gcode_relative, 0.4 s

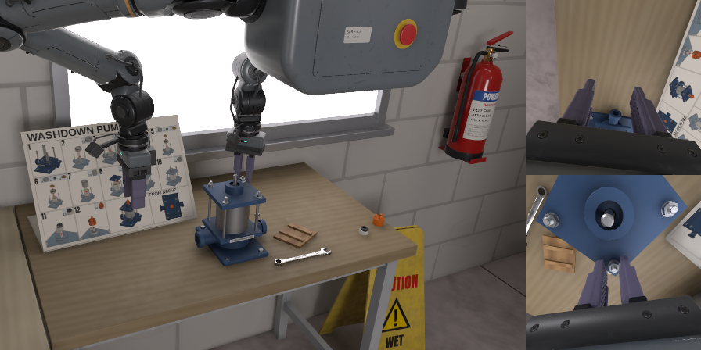R 397 -50 953, 0 0 -100, 64 77 0, 20. L 313 269 988, 0 0 -100, 100 0 0, 50. Base. Camera -747 577 1570, 78 -47 -42, -48 -87 9

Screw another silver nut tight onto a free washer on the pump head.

T1 G91 G1 X0.7 Y0.7 Z0.0 A0.0 B0.0 C0.0 S7.0
